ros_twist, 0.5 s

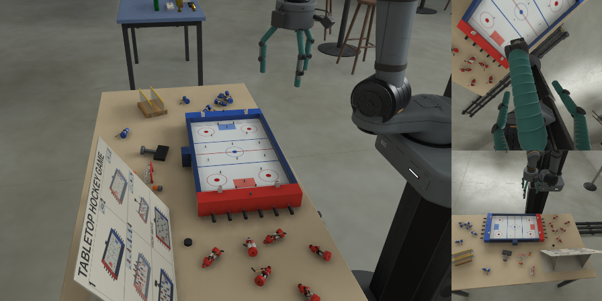R 364 -223 345, 0 0 -100, 0 -100 0, 128. Base. Camera 724 698 739, -17 -82 -55, -98 19 1

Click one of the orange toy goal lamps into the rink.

twist: {linear: {x: 0.000, y: -0.001, z: -0.036}, angular: {x: 0.00, y: 0.00, z: 0.00}}
gripper: {position: 0.128}
cmd_vel: {linear: {x: 0.000, y: 0.000}, angular: {z: 0.000}}
